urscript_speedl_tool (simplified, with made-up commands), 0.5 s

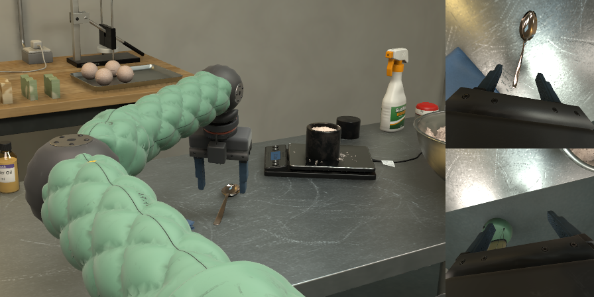R 496 404 1243, 0 100 0, 87 0 50, 110. L 7 514 1340, 5 97 25, 98 0 -19, 71. Camera 1477, 0 31 95, 100 -1 0

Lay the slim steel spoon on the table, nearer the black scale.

right: speedl(in_tool([-0.001, 0.001, -0.001, 0.00, 0.00, 0.00]), a=5)
right: rq_move(0)
left: speedl(in_tool([-0.083, 0.002, -0.139, 0.00, 0.00, 0.01]), a=5)
left: rq_move(1)
